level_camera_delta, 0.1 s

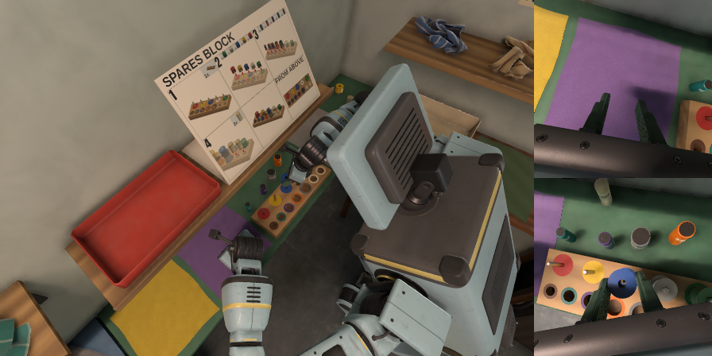R 22 871 550, -40 91 11, 26 0 97, 37. L -171 885 301, -38 86 33, 64 -1 77, 38. Base. Camera 969, -5 84 54, 100 6 0

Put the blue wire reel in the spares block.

R500505499500500500489
